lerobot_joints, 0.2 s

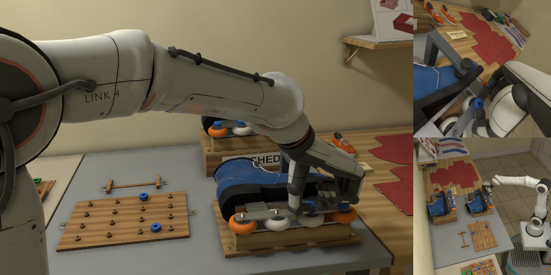R joints 32 0 110 -35 43 27, 527 -327 92, 0 1 -100, 57 -82 0, 16, tips 22 39 155, 25 90 156, 9 62 105, -14 57 94, -30 55 85. Torso joints 318. Base. Camera -110 -239 516, 90 20 -38, 19 -98 -5
{"j1.pos": 31.6, "j2.pos": 0.3, "j3.pos": 110.3, "j4.pos": -34.7, "j5.pos": 43.5, "j6.pos": 27.4, "grip.pos": 12, "thumb_x.pos": 21.9, "thumb_y.pos": 38.5, "thumb_z.pos": 155.3, "index_x.pos": 24.6, "index_y.pos": 90.2, "index_z.pos": 156.3, "middle_x.pos": 8.7, "middle_y.pos": 62.0, "middle_z.pos": 105.1, "ring_x.pos": -13.8, "ring_y.pos": 57.1, "ring_z.pos": 93.9, "little_x.pos": -29.9, "little_y.pos": 55.2, "little_z.pos": 84.9, "t1.pos": 318.1, "forward.pos": 0.0, "left.pos": 0.0, "turn_left.pos": 0.0}

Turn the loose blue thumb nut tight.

{"j1.pos": 28.4, "j2.pos": 0.4, "j3.pos": 110.4, "j4.pos": -37.9, "j5.pos": 44.6, "j6.pos": 32.0, "grip.pos": 9, "thumb_x.pos": 24.7, "thumb_y.pos": 41.9, "thumb_z.pos": 154.5, "index_x.pos": 24.6, "index_y.pos": 91.2, "index_z.pos": 156.3, "middle_x.pos": 8.3, "middle_y.pos": 62.3, "middle_z.pos": 105.4, "ring_x.pos": -13.9, "ring_y.pos": 57.2, "ring_z.pos": 94.0, "little_x.pos": -29.6, "little_y.pos": 55.1, "little_z.pos": 84.9, "t1.pos": 318.0, "forward.pos": 0.0, "left.pos": 0.0, "turn_left.pos": 0.0}
